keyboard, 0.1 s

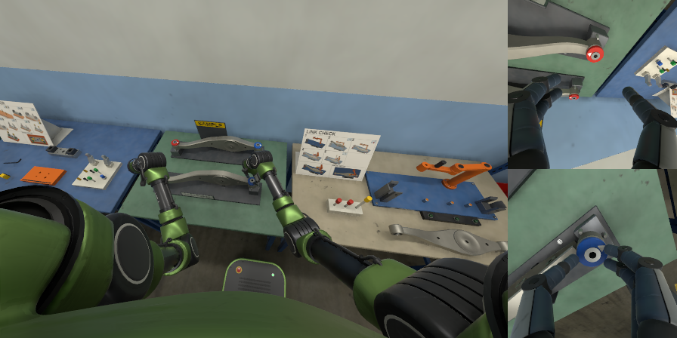R -9 819 470, 6 100 -4, 79 -7 -61, 36, tips 0 -29 146, 12 25 147, -12 24 147. L -509 695 451, -27 86 42, -96 -21 -18, 89, tips 0 54 145, 12 -53 147, -12 -52 146. Base. Camera 956, 0 84 55, 100 0 0

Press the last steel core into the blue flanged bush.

R> d4 f1 s3 x2
